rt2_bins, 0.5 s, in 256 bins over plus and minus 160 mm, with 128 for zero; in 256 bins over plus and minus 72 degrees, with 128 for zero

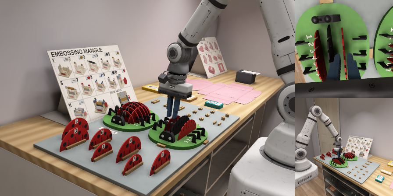R 475 -79 92, 0 0 -100, 100 2 0, 12. Base. Camera -6 884 459, 50 -82 -28, -83 -54 10

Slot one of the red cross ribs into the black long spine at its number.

0 120 202 144 128 128 128 167 128 128 128
